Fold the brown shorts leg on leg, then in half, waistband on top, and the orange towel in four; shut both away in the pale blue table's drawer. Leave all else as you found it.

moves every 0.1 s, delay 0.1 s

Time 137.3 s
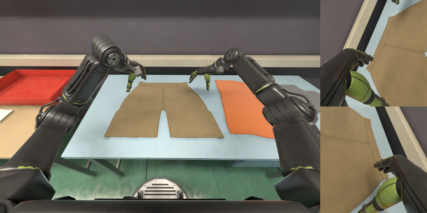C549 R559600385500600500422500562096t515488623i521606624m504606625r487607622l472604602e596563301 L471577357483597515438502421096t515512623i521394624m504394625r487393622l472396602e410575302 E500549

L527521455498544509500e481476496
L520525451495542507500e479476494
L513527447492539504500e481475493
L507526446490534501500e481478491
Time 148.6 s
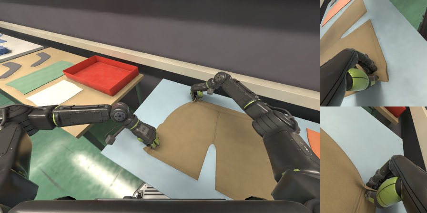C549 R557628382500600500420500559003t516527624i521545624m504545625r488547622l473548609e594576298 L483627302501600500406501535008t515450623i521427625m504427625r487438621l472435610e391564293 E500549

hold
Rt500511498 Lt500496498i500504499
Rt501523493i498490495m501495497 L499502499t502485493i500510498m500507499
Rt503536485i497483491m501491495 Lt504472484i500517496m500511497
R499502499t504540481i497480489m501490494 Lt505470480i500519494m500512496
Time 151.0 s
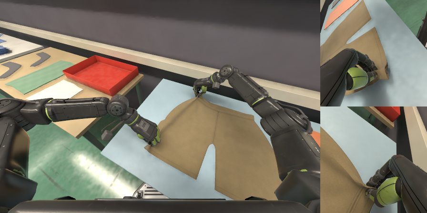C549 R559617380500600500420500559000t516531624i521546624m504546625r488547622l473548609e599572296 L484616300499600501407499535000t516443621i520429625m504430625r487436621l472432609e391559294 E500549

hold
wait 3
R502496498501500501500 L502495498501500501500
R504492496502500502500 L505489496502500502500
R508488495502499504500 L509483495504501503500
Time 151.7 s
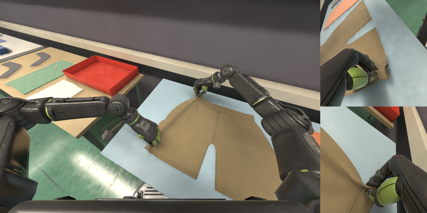C549 R559616380499600501420499559000t516531624i521546624m504546625r488547622l473548609e599572296 L485614300498600501407498535000t516443621i520429625m504430625r487436621l472432609e391558294 E500549

R509486494503499505500 L512479493505502504500e516480514
R510485493503499505500 L513477493505502505500e517478515
R510485493502499505500 L513477493505501505500
R510485494502499505500m501489493 L513477493505501504500
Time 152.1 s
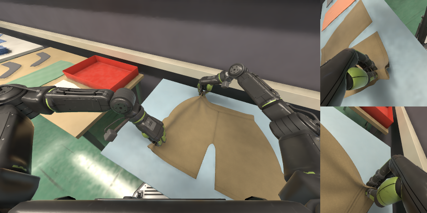C549 R564610378491599505419490558000t516531624i521546624m504546625r488547622l473548609e605572291 L491604298491599510408488537000t516443621i520429625m504430625r487436621l472432609e399549301 E500549

R509486494503499505500 L512478493505501504500
R507488494502499504500 L509482494504501504500
R504491496501499502500 L506487496503501503500
R502495498501499501500 L503493498
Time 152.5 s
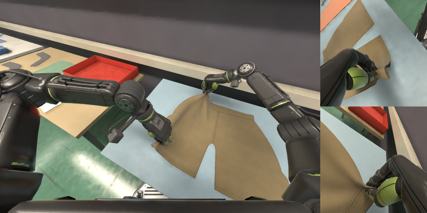C549 R567605376485599508419483556000t516531624i521546624m504546625r488547622l473548609e607572289 L495597296485598516409480537000t516443621i520429625m504430625r487435621l472432609e406542305 E500549

hold
Lt504470480
hold
hold
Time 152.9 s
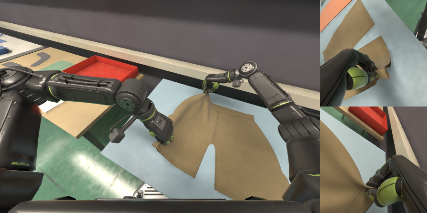C549 R567605376484598508419483556000t516531624i521546624m504546625r488547622l473548609e608572288 L495596296485598516409480537000t516443621i520429625m504430625r487435621l472432609e407542305 E500549

L499499498
R498498499
R497498500 B499499500
R496498501 B499497500
R495498501 B498495500
R494499501 B497494500
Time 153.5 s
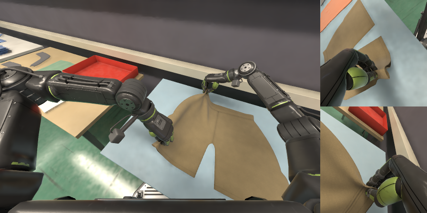C549 R566605376484598508419483556000t516531624i521546624m504546625r488547622l473548609e607572289 L495596296485598516409480537000t516443621i520429625m504430625r487435621l472432609e407542306 E500549

R493499502 B496493500
R491498503 B496492500
R490498504 B496490500
R489498504 B495489500
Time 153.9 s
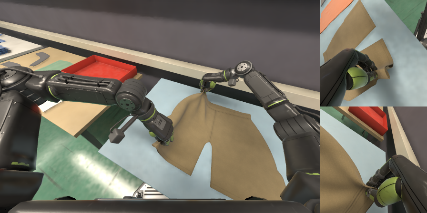C549 R563605378484598508419483556000t516531624i521546624m504546625r488547622l473548609e605572291 L495596296485598516409480537000t516443621i520429625m504430625r487435621l472432609e406542306 E500549

R488498505 B494489500
R487498505 B494488500
R486498505 B494487500
R486499506e492496507 B493486500
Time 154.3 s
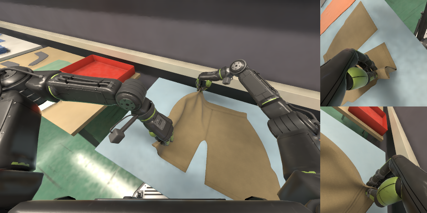C549 R557605381484598508419483556000t516531624i521546624m504546625r488547622l473548609e601572294 L495596296485598516409480537000t516443621i520429625m504430625r487435621l472432609e407542305 E500549

R486499506 B493486500
R486498506 B493485500
R484498505 B493485500
R485498506 B493486500
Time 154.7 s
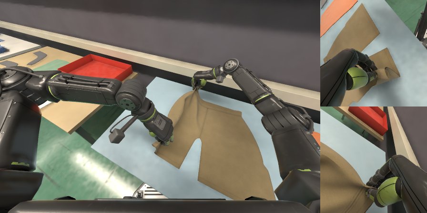C549 R551605384484598508419483556000t516531624i521546624m504546625r488547622l473548609e598571297 L495596296485598516409480537000t516443621i520429625m504430625r487435621l472432609e406542306 E500549

R485498506 B493486500
R485498506 B493486500
R486499505 B493486501
R487499505 B494487500
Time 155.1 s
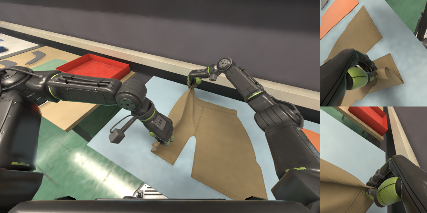C549 R545605387484598508419483556000t516531624i521546624m504546625r488547622l473548609e593570301 L495596296485598516409480537000t516443621i520429625m504430625r487435621l472432609e406542306 E500549

R487498505 B494488500
R488498505 B495489500
R489498504 B495490500
R490498503 B496491500
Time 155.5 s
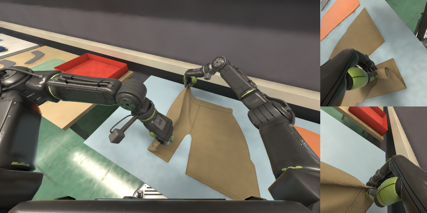C549 R540605389484598508419483556000t516531624i521546624m504546625r488547622l473548609e589570303 L495596296485598516409480537000t516443621i520429625m504430625r487435622l472432609e406542306 E500549

R491499502 B496492500
R493499502 B497494500
R495498501 B497495500
R495498501 B498496500
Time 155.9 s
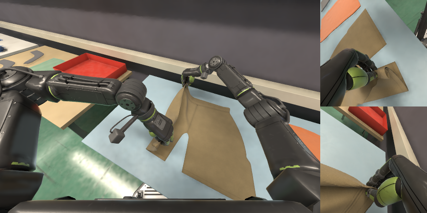C549 R537605391484598508419483556000t516531624i521546624m504546625r488547622l473548609e586570305 L495596296485598516409480537000t516443621i520429625m504430625r487435622l472432609e406542306 E500549

hold
hold
Ri497479488
hold
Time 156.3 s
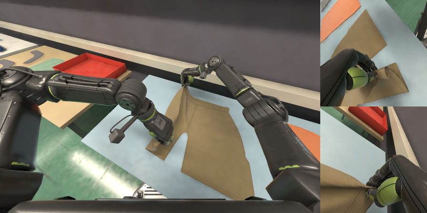C549 R536605391484598508419483556000t516531624i521546624m504546625r488547622l473548609e585569305 L495596296485598516409480538000t516443621i520429625m504430625r487435622l472432609e407542305 E500549

hold
L500499499501500500500
L500499499
hold
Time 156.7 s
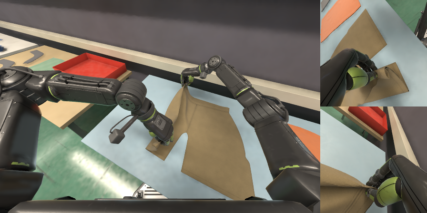C549 R536605391484598508419483556000t516531624i521546624m504546625r488547622l473548609e585570305 L495596296485597517409480537000t516443621i520429625m504430625r487435622l472432609e407542305 E500549

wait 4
B499497500
B494489500
B488477500
B482466500
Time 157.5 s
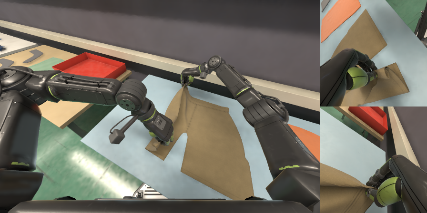C549 R536605391485599508419483556000t516531624i521546624m504546625r488547622l473548609e587569304 L496597295486598517409480537000t516443621i520429625m504430625r487435622l472432609e408541304 E500549

B477456500
B474450501
B473446501
B473447500
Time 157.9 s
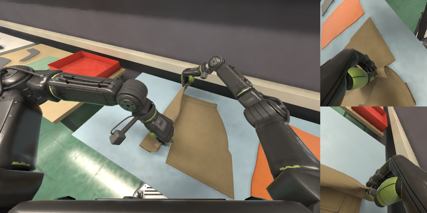C549 R537605391484598508419483556000t516531624i521546624m504546625r488547622l473548609e587570304 L496596295485597517410480537000t516443621i520429625m504430625r487435622l472432609e408541305 E500549

B474449500
B477456501
B481464501
B486474500
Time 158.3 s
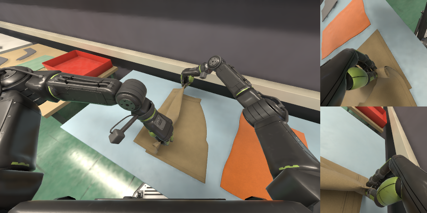C549 R536605392484598508419482556000t516531624i521546624m504546625r488547622l473548609e584570306 L495596296485597517410479537000t516443621i520429625m504430625r487435622l472432609e406542306 E500549

B492485500
hold
hold
hold
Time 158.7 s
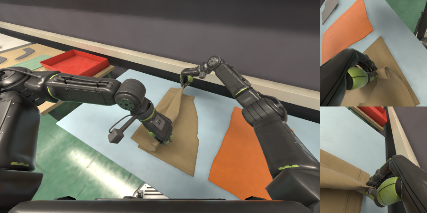C549 R535605392484598508419482556000t516531624i521546624m504546625r488547622l473548609e583569306 L494596296485597517410480537000t516443621i520429625m504430625r487435622l472432609e405542306 E500549

hold
hold
hold
hold
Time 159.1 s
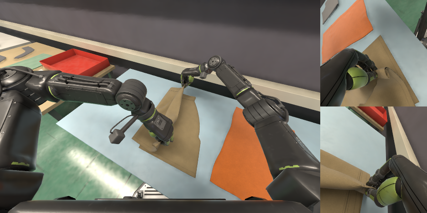C549 R536605391484598508419483556000t516531624i521546624m504546625r488547622l473548609e586569305 L495597296485597517409480537000t516443621i520429625m504430625r487435622l472432609e407541305 E500549

hold
hold
hold
hold
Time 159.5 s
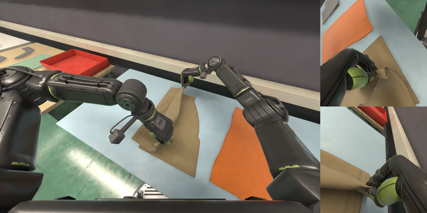C549 R536605391484598508419483556000t516531624i521546624m504546625r488547622l473548609e586570305 L495596296485597517409480537000t516443621i520429625m504430625r487435622l472432609e407541305 E500549

hold
R501499498501500501500 L505496496499500501500
R503500497 L511494494499500503500
R505501496501499502500 L517493491498500505500
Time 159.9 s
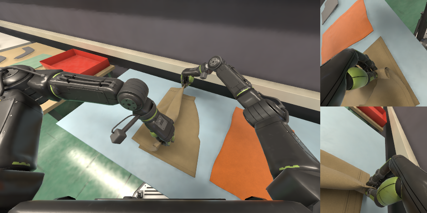C549 R537605391484598509419481556000t516531624i521546624m504546625r488547622l473548609e587570304 L498595295483597516410478538000t516443621i520429625m504430625r487435622l472432609e411540307 E500549

R507502496502498504500 L520493489497501506500
R507504496503498504500 L521495489497501506500
R506504496503499504500 L520498489498500506500
R506504496502499504500 L519501489498499507500
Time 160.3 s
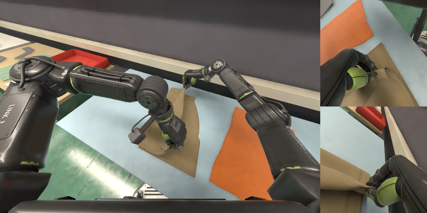C549 R539607390478597511419476553000t516531624i521546624m504546625r488547622l473548609e588573303 L505594291475596512412472539000t516443621i520429625m504430625r487435622l472432609e421538311 E500549

R506504495502498504500 L518505490498500507500
R506506495503498504500 L516510490498500507500
R506507496503498505500 L515514490499499508500
R506508496503498505500 L514517491499500508500e533501501
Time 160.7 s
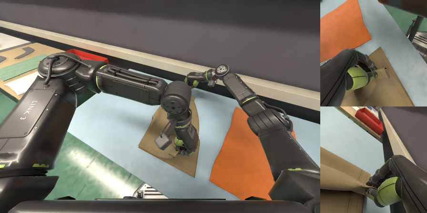C549 R542610389472595514420468550000t516531624i521547624m504546625r488547622l473548609e591576300 L512597287464593509416464540000t516443621i520429625m504431625r487435622l472432609e436536313 E500549

R506509495503498504500 L513519491499500507500e531504500
R506509495503498504500 L512519491500500507500e529514500
R505509496504498505500 L511519491501500507500e527524500
R504510496504498504500 L510519492501500506500e524529499
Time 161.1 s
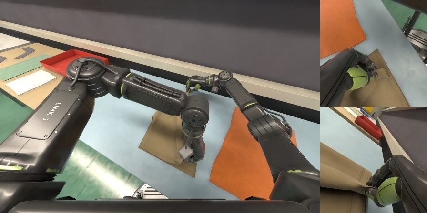C549 R544614387464592518421460546000t516532624i521547624m504546625r488547622l473548609e592581297 L518606283453588508421454540000t516443621i520429625m504431625r487435622l472432609e450539314 E500549

R504510496503498504500 L510519493500500506500e523527498
R504510496503498504500 L509520493500501506500e522526495
R504510496503498504500 L508520493501501505500e518526495
R503507497503498503500 L506516495501501504500e514522495
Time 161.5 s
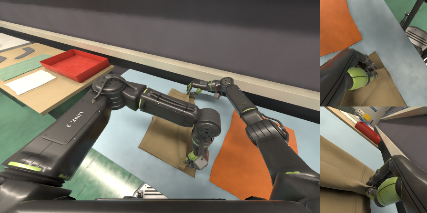C549 R547619386457588522422452541000t517532624i521547624m504546625r488547622l473548609e591586295 L523616281444582509426446540000t516443621i520429625m504431625r487435622l472432609e462554312 E500549

R501506497 L503512496e509517496
R500501499501499501500 L501505497500500501500e504508498
Le502503499
hold
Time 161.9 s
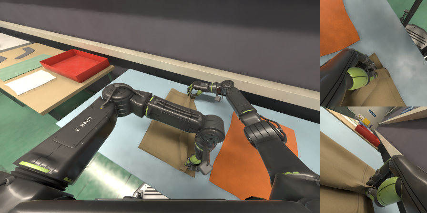C549 R547621386455586522423450539000t517532624i521547624m504546625r488547622l473548609e590587295 L524619280442581509428443540000t516443621i520429625m504431625r487435622l472432609e465558311 E500549

hold
hold
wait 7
R501500498 L501503498500500499500e500508499
R502502497500500499500 L503507497499500497500e499514498
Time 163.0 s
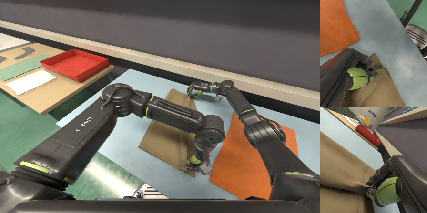C549 R547621386455586522423450539000t517532624i521547624m504546625r488547622l473548609e590587295 L524619280442581510428444540000t516443621i520429625m504431625r487435622l472432609e465558311 E500549

L502505497e498509499
R500499498 Le501504499
hold
hold
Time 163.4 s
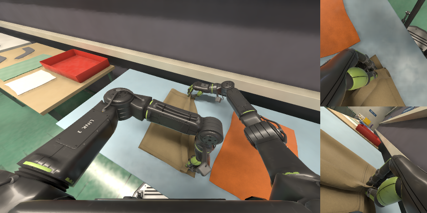C549 R548622385456587522422450539000t517532624i521547624m504546625r488547622l473548609e590587294 L525621279444582509426446540000t516443621i520429625m504431625r487435622l472432609e464562311 E500549

hold
hold
R500499499500500499500t503537483i497480489m501490494r500501500l499501500 L501500498498500497500t504472482
R502499498499501498500t502526490i499492495m500500497r499507500l499506501 L503501497497500494500t502489493i500515497m501507498r500498500l500498500e493514499
R504499497499501497500t499504499i500511501m500511499r500513501l498517501 L505502496496500492500t499517502i501506500m501501500r500496500l500496500e489522498
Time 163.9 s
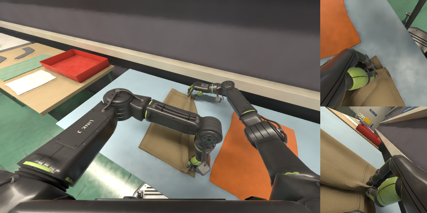C549 R548622385456587522422451539000t517532624i521547625m504547626r488548622l472549609e590587294 L526622279447584507425449541000t516443621i520429625m504431625r487434622l472432609e464563311 E500549

R506499496498500496500t498492501i500518502m500520500r499523502l499520501 L506503495495501491500t499531503i501501500m500498500r500495500l500495500e490521497
R507499495498500495500t498488501i499520500m500518500r500516500l500513500 L507502494495501491500t499531502i501498500
R507498494498500495500t499488501i499515499m500513500r501508498l501506499 L508502495496500491500t499523501
R507499494497501496500t500496500i499506499m500505500r501502498l502504499 L508501495496500492500t499509500i500498500
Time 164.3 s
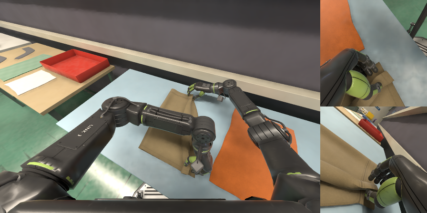C549 R552623383463591519419458541029t515524624i521569625m504568625r487569622l471568610e594585293 L530624277460592501419464545031t515476624i521430625m504430625r487429622l472427609e459573309 E500549

R508499495497502496500i500501500 L508500494496499492500t500501500
R508499494497502496500 L509499494497499493500
R508498494498502496500i500499500m500499500l500501500 L509499495497500494500
R508497494498502496500 L509498495497500494500
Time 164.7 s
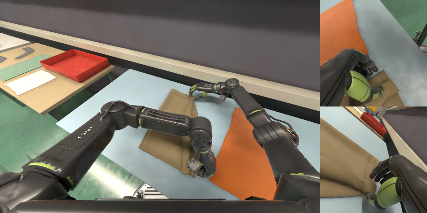C549 R556623381468593516418464545032t515524624i521570625m504570625r488570621l473572609e596584292 L534624274469595496415474546033t515477624i521430625m504429625r487429622l472427609e457575309 E500549

R508497494497501496500 L508498495497500494500
R508496494497501495500 L509497495497500494500
R507495494497502495500 L509496495498500495500
R507495495497502496500 L507496495499500496500
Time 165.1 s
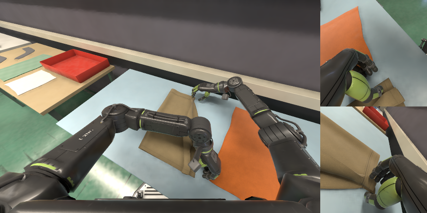C549 R560622379475596513417472548031t515524624i521570625m504569625r488570621l473572609e599582290 L539623273477597492413484547032t515477624i521430625m504429625r487429622l472427609e457579308 E500549

R505496496498501498500 L504497496499500498500
L502498498499500499500
R500499499500500499500
hold
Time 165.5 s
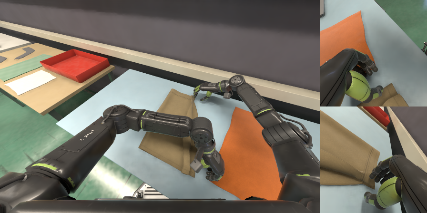C549 R562621378478597511417476550031t515524624i521570625m504569625r488570621l473572609e601581290 L541622272480597490413487548032t515477624i521430625m504429625r487429622l472427609e458579307 E500549

hold
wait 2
L498499499
hold
hold
